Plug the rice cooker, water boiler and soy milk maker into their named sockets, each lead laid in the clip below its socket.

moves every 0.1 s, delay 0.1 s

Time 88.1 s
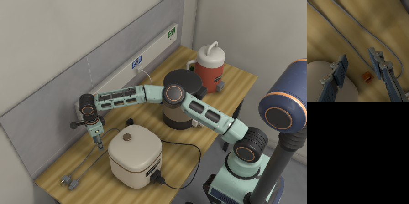C547 R433802457503600502451500587047e520726466

B500532500
B500530500
B500528500
B500526501
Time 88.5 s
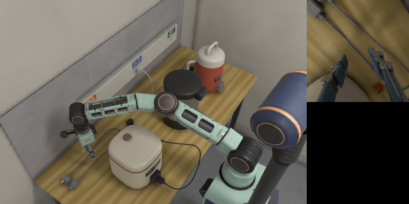C547 R426802445503600502451500587047e512726454

B500523501
B500520500
B500517500
B500515500
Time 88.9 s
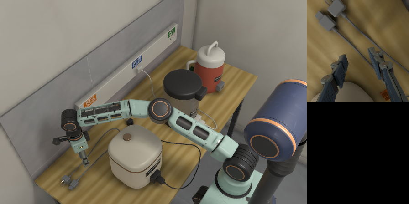C547 R420802437503600502451500587047e506726446

B500511500
B500508500
B500504500
hold
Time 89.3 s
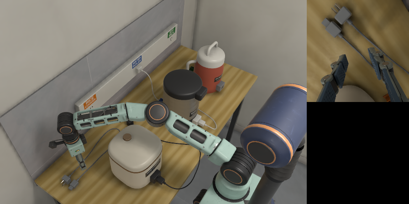C547 R418802434503600502451500587047e503726441

hold
hold
hold
R497498498499498502500
